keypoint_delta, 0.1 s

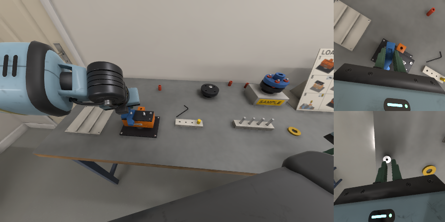R 536 393 135, -1 100 1, -22 -1 97, 13. L -158 310 315, -14 84 53, 97 1 24, 21. Base. Head -14 47. Camera 446, 0 73 68, 100 0 0

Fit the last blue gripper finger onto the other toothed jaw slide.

R500500500 L525497490511499495550500514 E500500
